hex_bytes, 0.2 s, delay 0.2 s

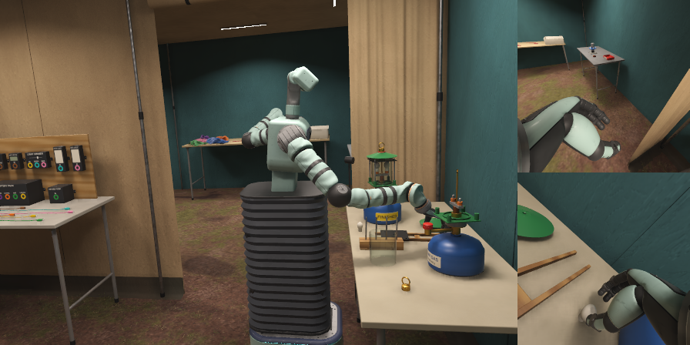R 664 569 1517, 2 99 13, 99 0 -14, 33, tips 13 16 105, 18 63 106, 3 62 106. L 237 251 2480, 60 74 -31, -26 -19 -95, 30, tips 13 -18 104, 18 -61 105, 3 -60 105. Base. Camera 638, -1 18 98, 100 7 0

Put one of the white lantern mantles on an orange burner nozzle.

8027FC8088008008009578008008008008008008008008008008008008008008009FF800800800800800800800800800800800800
